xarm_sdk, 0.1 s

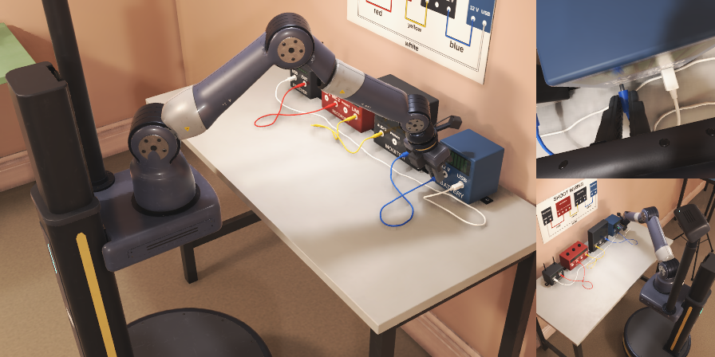R 671 -266 853, 42 0 -91, 1 -100 0, 11. Base. Camera -346 -1253 1797, 40 72 -56, 86 -51 -5
arm.set_servo_cartesian([670.8, -266.1, 853.4, 179.9, -24.6, 0.4])
arm.set_gripper_position(83)
base.move(0.0, 0.0, 0.0)

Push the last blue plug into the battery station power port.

arm.set_servo_cartesian([678.2, -265.6, 853.7, 179.9, -24.7, 0.4])
arm.set_gripper_position(0)
base.move(0.1, 0.0, 0.0)
